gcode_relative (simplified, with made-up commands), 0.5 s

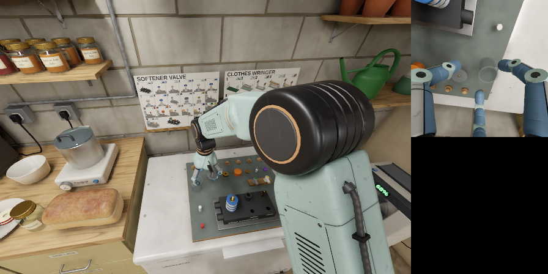R 479 137 144, 0 0 -100, 32 95 0, 67, tips 0 -41 147, 36 21 147, -36 21 147. Base. Camera 56 197 704, 77 -12 -63, -15 -99 0

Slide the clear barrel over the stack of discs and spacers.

G91 G1 X33.7 Y28.8 Z-35.1 A-0.1 B-0.2 C3.3 S67.4
